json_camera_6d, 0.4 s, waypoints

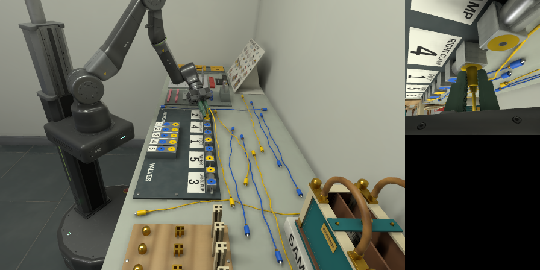R 17 -100 1133, 35 93 -15, 86 -26 44, 12. Camera 570, 4 -85 -53
{"arm": {"position": [0.017, -0.100, 1.133], "rotation": [-0.372, 0.280, 0.885, 0.859, -0.256, 0.443], "gripper": 0.012}}

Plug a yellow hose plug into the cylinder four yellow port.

{"arm": {"position": [0.017, -0.102, 1.133], "rotation": [-0.371, 0.279, 0.885, 0.859, -0.257, 0.442], "gripper": 0.027}}
